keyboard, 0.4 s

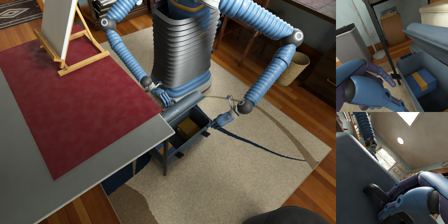R 26 1069 819, 51 62 -59, 41 -78 -47, 2, tips 14 30 145, 24 49 143, 6 45 143, -11 51 138. L 306 1043 659, -36 90 26, 72 9 68, 37, tips 15 -4 144, 15 -78 142, 6 -35 79, -9 -32 70. Camera 1462, 2 81 58, 100 -3 0

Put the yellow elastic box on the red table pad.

R> a28 f21 w32 k10 l8 x2 thumb 1 1 1 L> a25 r10 w5 k3 l2 x1
